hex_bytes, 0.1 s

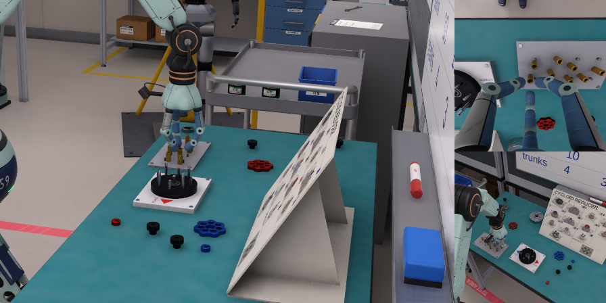R -83 599 1672, 0 100 0, 66 0 75, 20, tips 0 -18 147, 16 9 147, -16 9 147. Base. Camera 656, 2 34 94, 100 -5 0

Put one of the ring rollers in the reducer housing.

803803833800800800DB9800800800800800800800800800800800800
